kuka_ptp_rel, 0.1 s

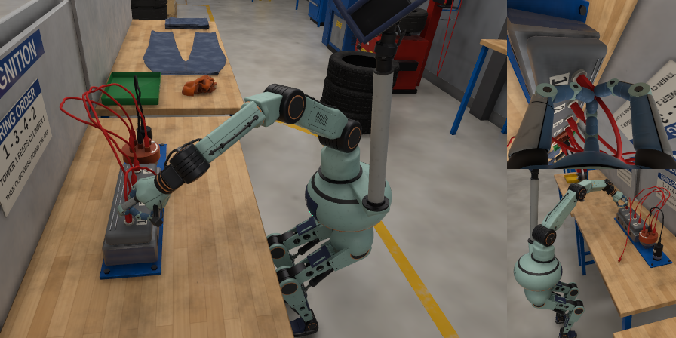R joints -37 44 54 -52 55 77, 672 326 156, 67 -21 -71, 68 -22 70, 5, tips 0 -5 126, 11 7 133, -11 7 133. Torso joints 158. Base. Camera 514 1176 834, -17 -82 -54, -98 16 6

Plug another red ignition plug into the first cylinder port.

PTP_REL {A1 0.00, A2 0.19, A3 -0.27, A4 0.05, A5 0.04, A6 -0.08}
GRIP(0.0)
SET_index({index_x -0.8, index_y 0.0, index_z -1.0})
